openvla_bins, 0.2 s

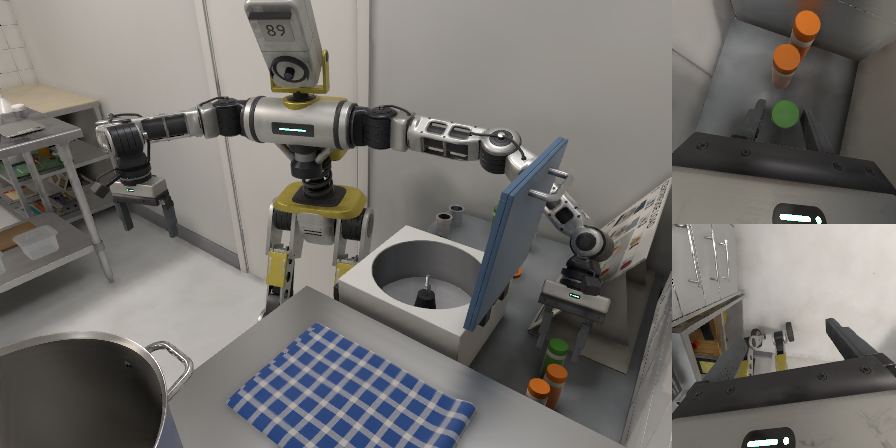R -421 9 989, 3 86 51, -96 -12 26, 110. L 422 238 831, -29 95 3, -82 -27 51, 50. Base. Camera 714, -3 -86 -51

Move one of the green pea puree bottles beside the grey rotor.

128 128 128 128 128 128 255 128 128 128 128 128 128 22 128 128 128
